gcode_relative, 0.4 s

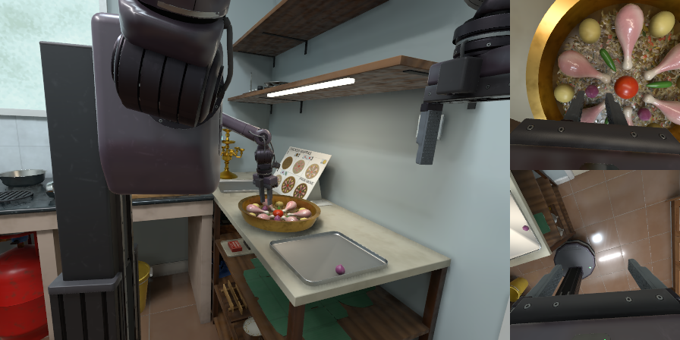R 421 -290 374, 0 0 -100, 0 -100 0, 110. L 364 513 68, 12 8 -99, 54 -84 0, 34. Base. Camera 120 -542 410, 17 97 -19, 99 -16 5

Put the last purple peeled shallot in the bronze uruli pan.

T1 G91 G1 X-0.4 Y-0.1 Z0.1
T2 G91 G1 X17.1 Y-70.0 Z36.2 A-0.8 B1.2 C11.1 S42.4
